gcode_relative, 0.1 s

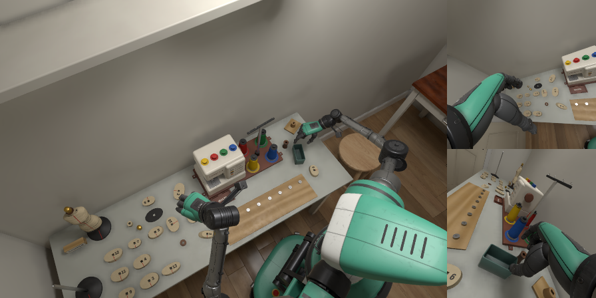R 407 -491 132, 12 30 -95, 69 66 29, 44, tips 15 6 124, 15 87 125, 6 43 74, -10 40 66, -22 39 60. L 462 205 618, 0 0 -100, -100 0 0, 96, tips 15 12 123, 21 -106 124, 4 -106 125, -13 -107 122, -28 -104 102. Base. Camera 218 357 1507, 32 -36 -88, -79 -61 -4

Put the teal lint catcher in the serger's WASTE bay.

T1 G91 G1 X-1.8 Y0.6 Z-1.8 A0.0 B0.0 C0.0 S43.7
